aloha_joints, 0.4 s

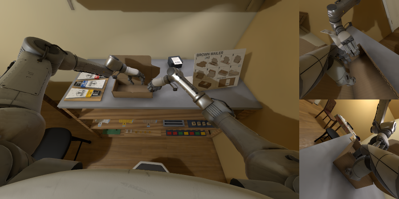R joints 48 17 -38 67 85 -63 -77, 695 34 858, 20 29 -94, -24 94 24, 3, tips 18 43 131, 23 62 135, 7 61 134, -11 60 131. L joints 80 47 -120 69 7 34 62, 715 157 915, 12 -13 -98, -12 98 -15, 56, tips 13 -16 134, 25 -88 135, 6 -89 135, -11 -89 131. Torso joints 800. Base. Head 5 53. Camera 131 8 1490, 60 5 -80, 9 -100 0
[1.403, 0.823, -2.090, 1.205, 0.124, 0.593, 1.089, 0.54, 0.013, -0.016, 0.134, 0.025, -0.088, 0.135, 0.006, -0.089, 0.135, -0.011, -0.089, 0.131, 0.845, 0.289, -0.663, 1.168, 1.487, -1.103, -1.344, 0.03, 0.018, 0.043, 0.131, 0.023, 0.062, 0.135, 0.007, 0.061, 0.134, -0.011, 0.060, 0.131, 0.800, 0.000, 0.000, 0.000, 0.089, 0.921]

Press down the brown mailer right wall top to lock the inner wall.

[1.369, 0.721, -2.016, 1.143, 0.220, 0.572, 1.056, 0.57, 0.012, -0.013, 0.134, 0.025, -0.089, 0.135, 0.006, -0.088, 0.135, -0.012, -0.090, 0.131, 0.841, 0.286, -0.660, 1.160, 1.492, -1.099, -1.356, 0.00, 0.009, 0.066, 0.121, 0.022, 0.044, 0.127, 0.006, 0.051, 0.128, -0.011, 0.054, 0.128, 0.801, 0.000, 0.000, 0.000, 0.091, 0.920]
